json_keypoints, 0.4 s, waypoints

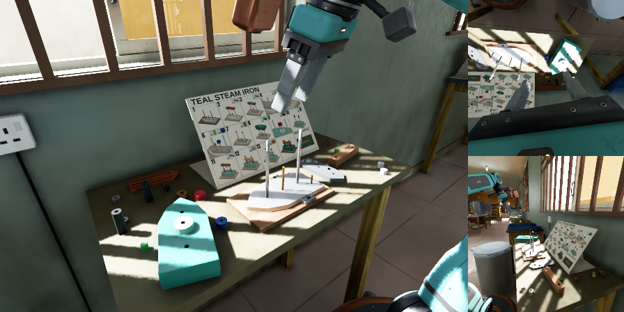R 216 337 349, 33 17 -93, -45 89 0, 67. Camera -101 584 448, 82 -37 -44, -43 -90 -5
{"arm": {"points": [177.0, 316.5, 460.6, 235.9, 297.7, 348.9, 196.5, 375.5, 349.0]}}

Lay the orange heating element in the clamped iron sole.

{"arm": {"points": [324.8, 373.3, 414.6, 379.6, 361.2, 299.9, 325.3, 429.5, 299.9]}}
